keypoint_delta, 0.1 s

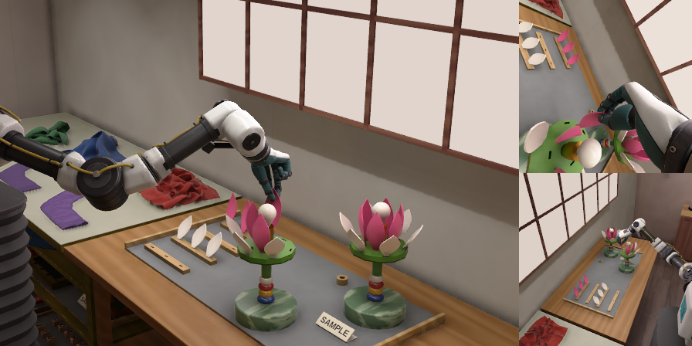R 37 622 1629, 24 97 3, 31 -11 94, 0, tips 15 40 125, 24 54 126, 6 54 125, -10 41 61, -22 40 55. Base. Camera 915, 0 33 94, 100 -1 0

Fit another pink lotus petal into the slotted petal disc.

R500503486501499501500499502t500506498i499497499m500497499r500500500l500500500 B500500500
